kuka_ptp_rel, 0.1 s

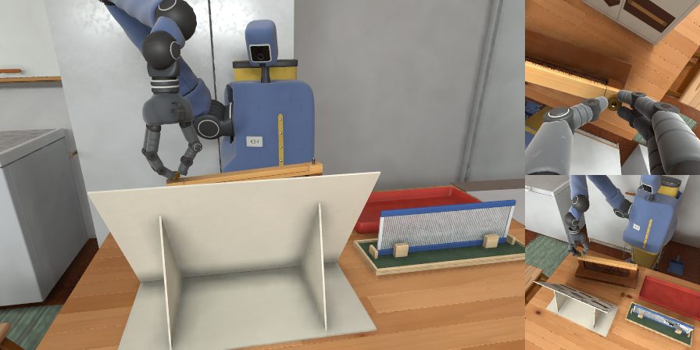R joints 156 26 -145 112 -56 46 -141, 678 -227 1045, 0 -1 -100, 53 -85 0, 15, tips 0 -19 176, 15 17 177, -15 19 178. Torso joints 450. Base. Camera 1411 -6 1283, -94 -1 -33, -1 100 -2

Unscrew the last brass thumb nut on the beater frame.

PTP_REL {A1 -0.85, A2 0.92, A3 1.54, A4 -0.13, A5 -1.85, A6 -0.51, A7 1.00}
GRIP(17.4)
SET_thumb({thumb_x 0.0, thumb_y -1.4, thumb_z 0.1})
SET_index({index_x 0.0, index_y 1.1, index_z 0.0})
SET_middle({middle_x 0.0, middle_y 1.3, middle_z 0.0})
